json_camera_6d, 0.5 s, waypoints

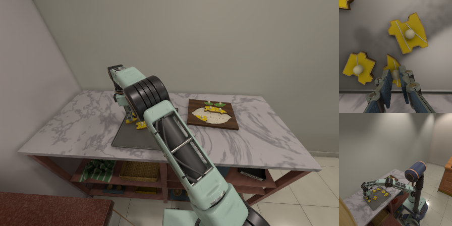R -238 23 768, 1 74 68, 18 66 -72, 16. Base. Camera 583, 0 -74 -67
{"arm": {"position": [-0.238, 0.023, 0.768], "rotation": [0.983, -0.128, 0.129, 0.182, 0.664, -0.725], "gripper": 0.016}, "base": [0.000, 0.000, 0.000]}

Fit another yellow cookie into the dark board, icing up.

{"arm": {"position": [-0.201, -0.017, 0.745], "rotation": [0.908, -0.287, 0.305, 0.419, 0.615, -0.668], "gripper": 0.014}, "base": [0.000, 0.000, 0.000]}
